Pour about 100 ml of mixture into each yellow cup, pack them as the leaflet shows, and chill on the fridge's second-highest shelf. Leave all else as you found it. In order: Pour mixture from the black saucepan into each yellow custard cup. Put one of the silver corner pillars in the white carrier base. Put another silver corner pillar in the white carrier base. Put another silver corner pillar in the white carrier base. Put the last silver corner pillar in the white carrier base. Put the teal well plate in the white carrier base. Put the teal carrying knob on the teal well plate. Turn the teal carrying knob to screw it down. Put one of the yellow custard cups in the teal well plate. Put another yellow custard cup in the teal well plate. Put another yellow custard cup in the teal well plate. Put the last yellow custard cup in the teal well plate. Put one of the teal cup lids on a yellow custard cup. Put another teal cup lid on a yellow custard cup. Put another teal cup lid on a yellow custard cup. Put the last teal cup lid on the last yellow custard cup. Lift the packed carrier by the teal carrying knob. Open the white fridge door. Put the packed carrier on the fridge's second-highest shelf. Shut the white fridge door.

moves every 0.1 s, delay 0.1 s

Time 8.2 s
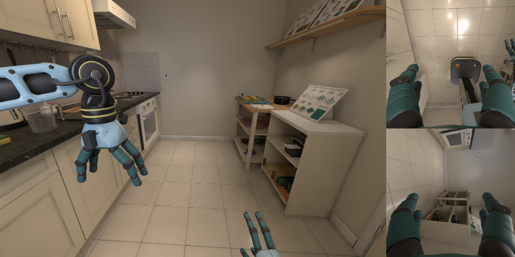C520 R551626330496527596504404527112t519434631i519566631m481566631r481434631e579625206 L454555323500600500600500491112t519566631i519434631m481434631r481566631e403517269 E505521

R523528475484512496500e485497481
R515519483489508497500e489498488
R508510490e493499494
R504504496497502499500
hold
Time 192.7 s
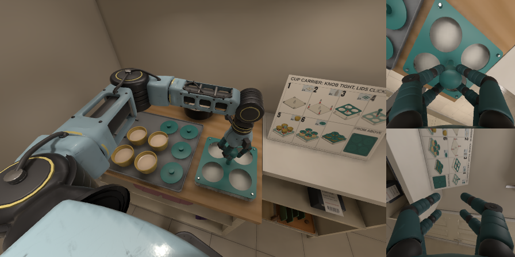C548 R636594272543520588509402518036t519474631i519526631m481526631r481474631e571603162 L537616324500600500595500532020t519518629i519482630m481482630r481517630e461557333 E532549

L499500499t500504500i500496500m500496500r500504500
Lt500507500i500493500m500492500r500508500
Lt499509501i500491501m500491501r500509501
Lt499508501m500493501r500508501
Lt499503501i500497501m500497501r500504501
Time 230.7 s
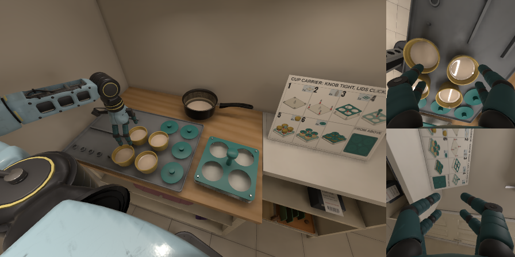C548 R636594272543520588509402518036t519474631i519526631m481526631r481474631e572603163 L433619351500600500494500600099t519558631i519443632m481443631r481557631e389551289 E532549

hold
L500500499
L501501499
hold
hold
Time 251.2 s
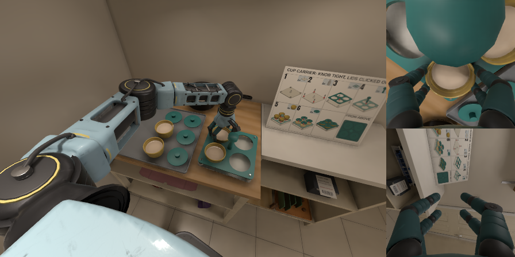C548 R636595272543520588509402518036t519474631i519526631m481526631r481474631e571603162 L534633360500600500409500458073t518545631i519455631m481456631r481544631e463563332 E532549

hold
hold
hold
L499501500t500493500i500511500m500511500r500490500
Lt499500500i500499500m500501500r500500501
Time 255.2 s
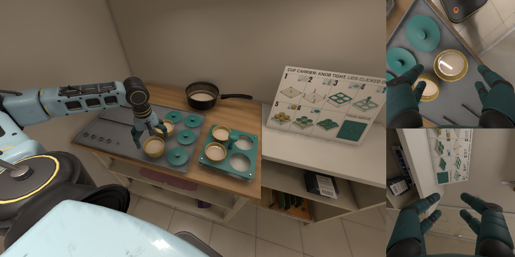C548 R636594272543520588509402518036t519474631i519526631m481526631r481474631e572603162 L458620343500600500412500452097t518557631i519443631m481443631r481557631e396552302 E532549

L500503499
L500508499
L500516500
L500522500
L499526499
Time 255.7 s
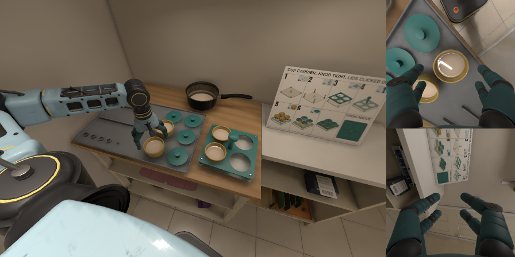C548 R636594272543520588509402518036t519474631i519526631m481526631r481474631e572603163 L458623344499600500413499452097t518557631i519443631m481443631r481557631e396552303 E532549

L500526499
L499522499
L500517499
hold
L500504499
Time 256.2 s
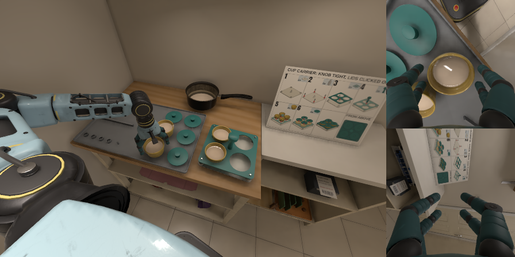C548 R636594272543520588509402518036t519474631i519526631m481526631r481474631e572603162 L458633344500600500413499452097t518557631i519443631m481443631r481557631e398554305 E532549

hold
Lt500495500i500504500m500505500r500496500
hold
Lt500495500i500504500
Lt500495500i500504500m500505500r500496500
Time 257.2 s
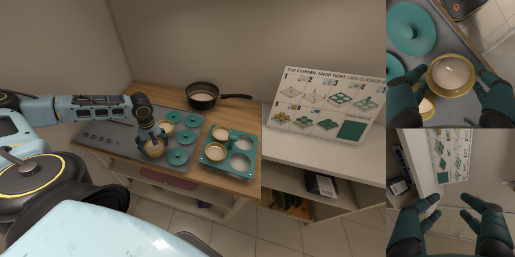C548 R636594272543520588509402518036t519474631i519526631m481526631r481474631e572603162 L458633344500600500412500452080t518547631i519451631m481453631r481550631e398554305 E532549

Li500505500m500505500r500496500
Li500505500m500505500r500496500
Lt500497500i500503500m500503500r500497500
Lt500491500i500511500m500511500r500489500
Lt500485500i500519499m500519499r500480499
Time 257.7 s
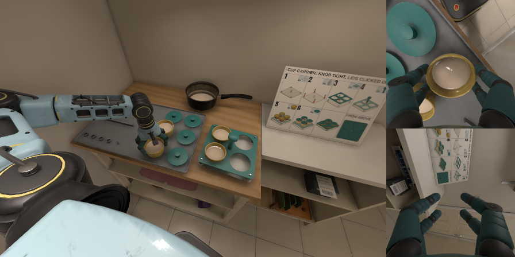C548 R636594272543520588509402518036t519474631i519526631m481526631r481474631e572603162 L458633344500600500412500452077t518547631i519454631m481456631r481547631e398554305 E532549

Lt500484500i500522499m500522498r500478499
hold
hold
hold
L500495499
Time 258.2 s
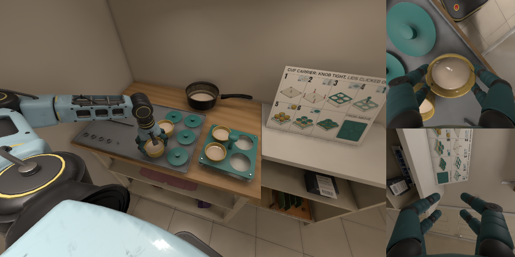C548 R636594272543520588509402518036t519474631i519526631m481526631r481474631e572603162 L458634344500600500412500452073t519545631i519455631m481457631r481545631e398554305 E532549

L500488499
L500476499
L501465498
L506458497
L513458494
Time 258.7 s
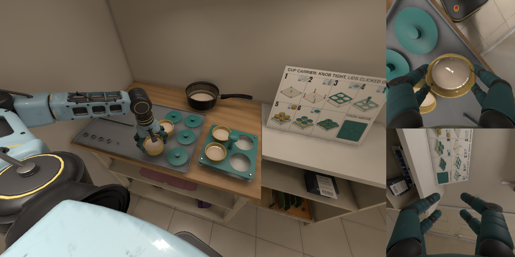C548 R636594272543520588509402518036t519474631i519526631m481526631r481474631e572603162 L459625343500600500413500452073t519545631i519455631m481457631r481545631e396552303 E532549

L527467491500501500500
L540479487
L552490483e527504535
L558496481500501500500e534503539
L560498480500502500500e540503539
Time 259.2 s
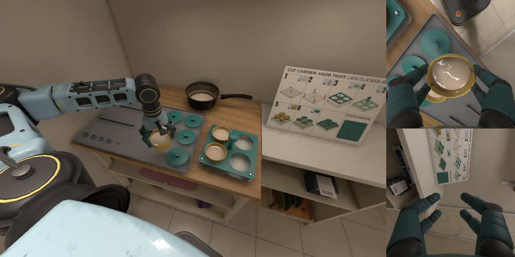C548 R636594272543520588509402518036t519474631i519526631m481526631r481474631e572603162 L473615339499600500412500452073t519545631i519455631m481457631r481545631e404553313 E532549

L560499480e546503538
L561498479500502499500e549503535
L561499479e555502532
L561499479
L561499480500501499500
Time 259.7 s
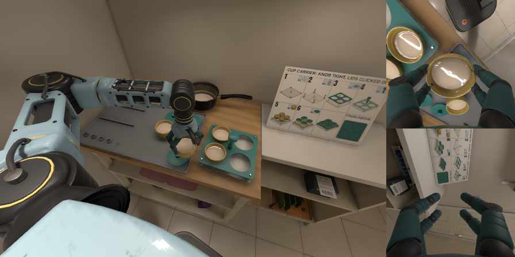C548 R636594272543520588509402518036t519474631i519526631m481526631r481474631e571603162 L499615331499600500411499454073t519545631i519455631m481457631r481545631e426555328 E532549

L562499480500502499500
L563499479
L560499480
L557498482500501499500e559502503
L553498486e554500499
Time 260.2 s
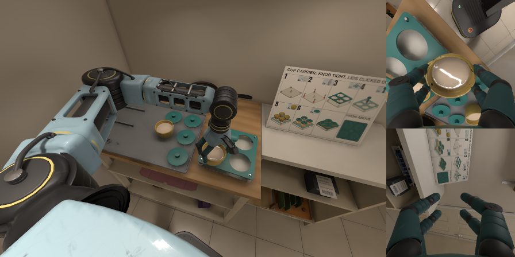C548 R636594272543520588509402518036t519474631i519526631m481526631r481474631e571603162 L525615323499600500410499456073t519545631i519455631m481457631r481545631e452556334 E532549

L551499492500502498500e550498496
L548501502
L543503511
L531510515
L518519513
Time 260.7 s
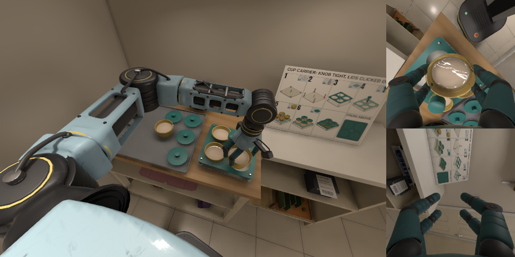C548 R636594272543520588509402518036t519474631i519526631m481526631r481474631e571603162 L546615323499600499409499458073t519545631i519455631m481457631r481545631e471556332 E532549

L507526510
L501529506501500499500
L498529504
L498527501
L498522501
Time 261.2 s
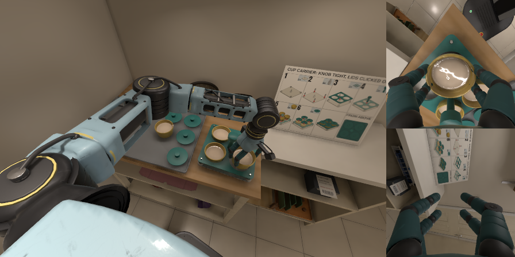C548 R636594272543520588509402518036t519474631i519526631m481526631r481474631e571603162 L549627326500600500409500458073t519545631i519455631m481457631r481545631e474562330 E532549

L498517500
L498509500
hold
hold
hold
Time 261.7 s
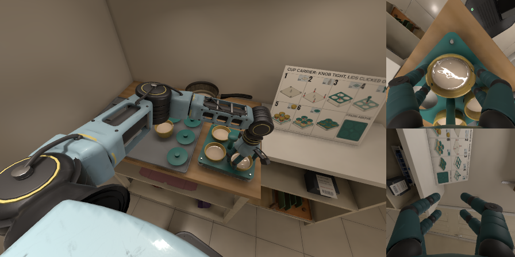C548 R636594272543520588509402518036t519474631i519526631m481526631r481474631e571603162 L549632326500600500409500458073t519545631i519455631m481457631r481545631e474564330 E532549

hold
hold
hold
L499500500t500493500i500512500m500512500r500489500
Lt500499500i500501500m500501500r500499500
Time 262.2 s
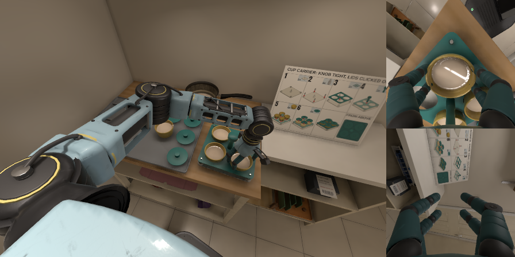C548 R636594272543520588509402518036t519474631i519526631m481526631r481474631e571603162 L549632326500600500409500458073t519545631i519455631m481457631r481545631e474564330 E532549

Lt500502500i500498500m500498500r500502500
Lt500504500i500496500m500496500r500504500
Lt500509500i500491500m500490500r500509500
Lt500509500i500491500m500489500r500510500
Lt500505500i500494500m500493500r500506500
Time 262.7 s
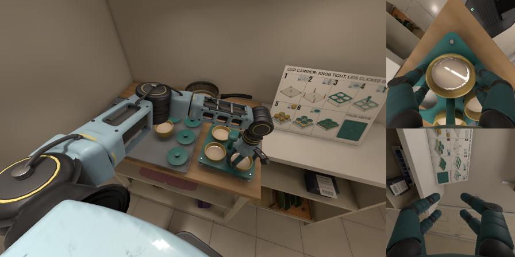C548 R636594272543520588509402518036t519474631i519526631m481526631r481474631e571603162 L549633326500600500409500458082t519549631i519451631m481453631r481549631e474564330 E532549

Li500498500r500502500
L499498499r500499500
L499494500
L499487500
L498478500
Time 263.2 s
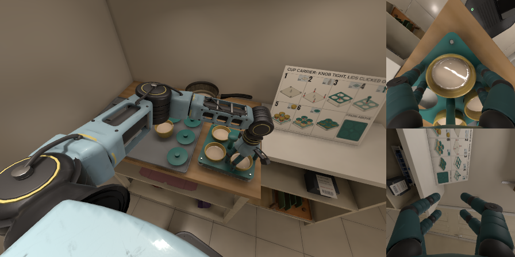C548 R636594272543520588509402518036t519474631i519526631m481526631r481474631e571603162 L549632326500600500409500458093t519555631i519445631m481446631r481554631e474564330 E532549

L498467499e498483503
L499457499e499478503
L497452501t500503500i500497500m500497500r500503500
L491453504500498500500
L479463510500495500500t500502500i500498500
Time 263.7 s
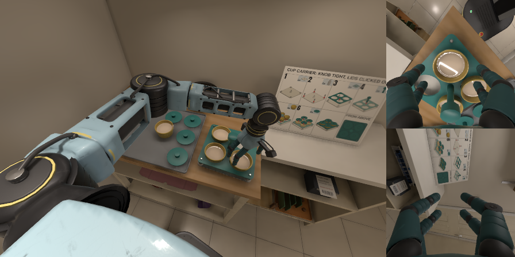C548 R636594272543520588509402518036t519474631i519526631m481526631r481474631e571603162 L549617326500600500409500458095t519556631i519444631m481445631r481555631e472556331 E532549

L465478518500490500500
L453491525499486501500
L445498529499484501500e449497506
L443501530499483501500
L442502530500483501500
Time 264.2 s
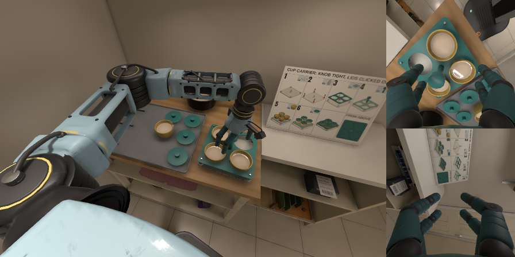C548 R636594272543520588509402518036t519474631i519526631m481526631r481474631e571603162 L533609335501600500418500443098t519557631i519443631m481443631r481557631e454553334 E532549

L442503530500483501500
L442503530500483501500
L442503530500483501500
L442502530500483501500e454497487
L442502530500483501500
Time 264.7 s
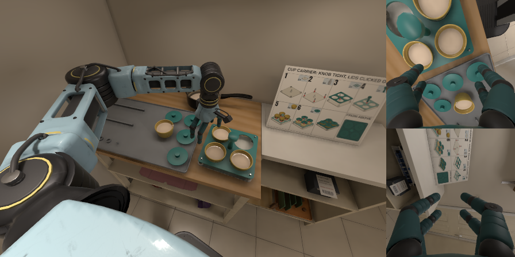C548 R636594272543520588509402518036t519474631i519526631m481526631r481474631e572603162 L509610348500600500434500425098t519557631i519443631m481443631r481557631e432553331 E532549

L442502530500483500500
L442503530500483500500
L442505530500483500500
L444508529500484501500
L450511526500486501500
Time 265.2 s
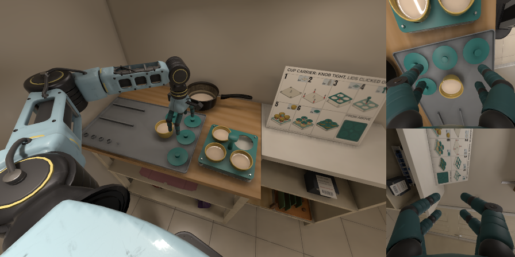C548 R636594272543520588509402518036t519474631i519526631m481526631r481474631e572603162 L487611360501600500453500412098t519557631i519443631m481443631r481557631e418554324 E532549

L458514521501488501500
L466516517501490501500
L474516513501492501500
L481512509500494501500
L489507505
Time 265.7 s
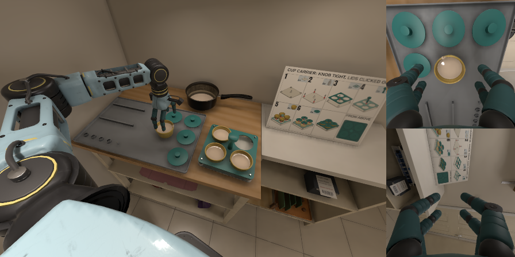C548 R636594272543520588509402518036t519474631i519526631m481526631r481474631e572603162 L468618369500600500470500405098t519557631i519443631m481443631r481557631e411555319 E532549

L495503502
L498501500
hold
hold
L500503499
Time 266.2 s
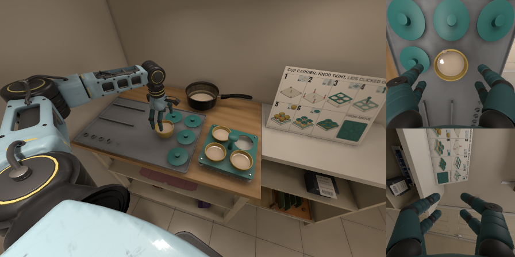C548 R636594272543520588509402518036t519474631i519526631m481526631r481474631e572603162 L466620371500600500472500404098t519557631i519443631m481443631r481557631e411555319 E532549

L500508499
L500516498
L500522499
L500525499
L500526499
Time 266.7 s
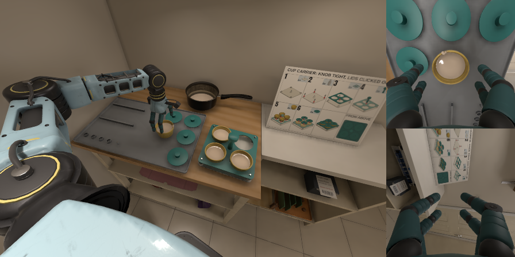C548 R636594272543520588509402518036t519474631i519526631m481526631r481474631e572603162 L466624370499600500472499404098t519557631i519443631m481443631r481557631e411556319 E532549

L500522499e503502502
L500517498
L500509499501500499500
hold
hold
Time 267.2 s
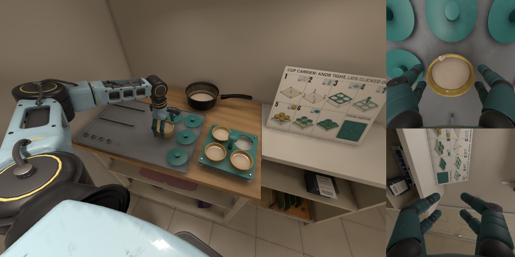C548 R636594272543520588509402518036t519474631i519526631m481526631r481474631e572603162 L466634370500600500472500404098t519557631i519443631m481443631r481557631e412558320 E532549

Lt500495500i500505500m500504500r500496500
L500500499
Lt500495500m500504500r500496500
Lt500495500i500505500m500504500r500496500
Lt500495500i500505500m500504500r500496500
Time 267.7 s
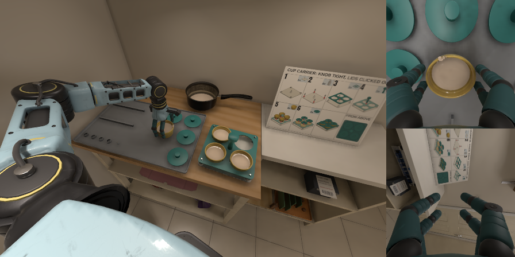C548 R636594272543520588509402518036t519474631i519526631m481526631r481474631e572603162 L466634370500600500472500404089t519552631i519447631m481447631r481553631e412558320 E532549

Lt500495500m500504500r500496500
Lt500495500i500505500m500504500r500496500
Lt500495500i500505500m500504500r500496500
Lt500495500i500505500m500504500r500496500
Lt499500500i500505500m500504500r500496500
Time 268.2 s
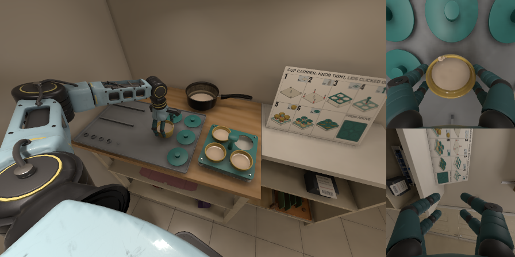C548 R636594272543520588509402518036t519474631i519526631m481526631r481474631e572603162 L466634370500600500472500404076t519546631i519454631m481452631r481548631e412558320 E532549

Lt500501500i500499500m500505500r500496500
Li500499500r500495500
Lt500496500i500504500r500496500
Lt500490500i500514500m500511500r500488500
Lt500485500i500522499m500519499r500480499
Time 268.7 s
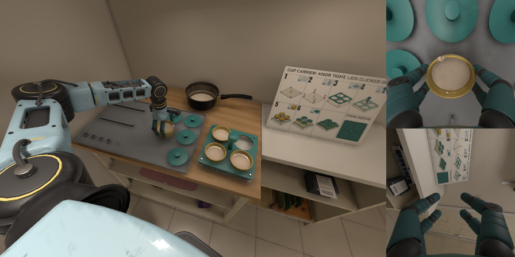C548 R636594272543520588509402518036t519474631i519526631m481526631r481474631e572603162 L466634370500600500472500404076t519546631i519454631m481454631r481546631e412558320 E532549

Lt500484499i500522498m500522498r500478498
hold
hold
Lt500486499i500521498
Lr500480499
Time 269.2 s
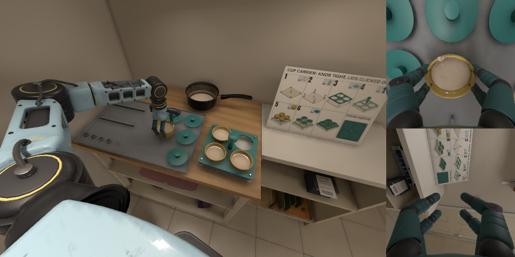C548 R636594272543520588509402518036t519474631i519526631m481526631r481474631e572603162 L466634370500600500472500404071t519543631i519456631m481456631r481544631e412558320 E532549

hold
hold
L500494499
L500488499
L500477499
